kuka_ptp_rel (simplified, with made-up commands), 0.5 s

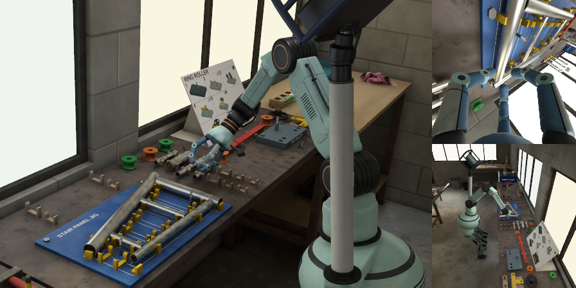R joints 30 32 101 58 65 -135, 485 -89 929, 27 67 -70, 29 63 72, 31, tips 0 -24 145, 20 11 145, -20 11 145. Torso joints 239. Base. Camera -382 1378 1707, 45 -81 -38, -86 -51 7

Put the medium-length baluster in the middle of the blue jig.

PTP_REL {A1 4.80, A2 -3.77, A3 7.78, A4 12.50, A5 -6.77, A6 1.93}
GRIP(37.5)
SET_thumb({thumb_x 0.0, thumb_y 1.2, thumb_z -0.6})
SET_index({index_x -0.9, index_y -1.1, index_z -0.6})
SET_middle({middle_x 0.9, middle_y 0.0, middle_z -0.6})
